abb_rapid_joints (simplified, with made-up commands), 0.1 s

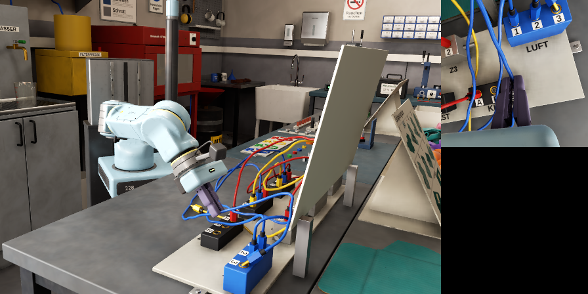R joints 25 78 86 36 134 -69 -4, 866 -38 91, 55 34 -76, 52 -85 0, 3. Torso joints 462. Camera 1506 -349 393, -87 43 -24, 43 90 4
MoveAbsJ [24.9,78.5,85.7,36.5,134.3,-69.0,-4.1], v10, fine, tool0;
g_MoveTo 3.4;
Set_torso [462.2];

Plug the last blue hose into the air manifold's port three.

MoveAbsJ [25.1,78.9,86.5,37.1,133.1,-68.8,-3.6], v150, fine, tool0;
g_MoveTo 0.5;
Set_torso [482.2];
